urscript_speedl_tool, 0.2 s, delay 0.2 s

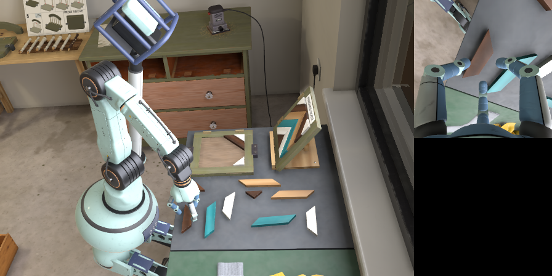R -199 1179 992, -1 100 0, 100 1 -7, 52, tips 0 -34 147, 30 17 147, -29 17 147. Base. Camera 1226, -7 65 76, 99 11 0

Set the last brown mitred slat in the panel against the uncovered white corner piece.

speedl(in_tool([-0.001, 0.004, 0.044, 0.06, 0.01, 0.00]), a=5)
rq_move(162)
set_thumb([0.000, 0.000, 0.000])
set_index([0.000, 0.000, 0.000])
set_middle([0.000, 0.000, 0.000])
set_base([0.000, 0.000, 0.00])
